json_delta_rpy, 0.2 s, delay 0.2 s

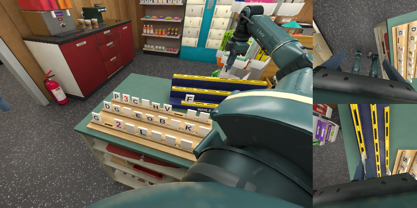R 274 -721 212, 3 -3 -100, -65 76 -5, 6. L 448 106 307, 0 0 -100, 0 -100 0, 110. Base. Head -43 41. Camera 91 -57 476, 55 -51 -66, -68 -73 0

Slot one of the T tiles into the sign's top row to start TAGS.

{"right": {"position": {"x": 0.2, "y": -0.5, "z": -3.6}, "rotation": {"roll": 0.1, "pitch": -0.1, "yaw": -0.2}, "grip": 0.00}}
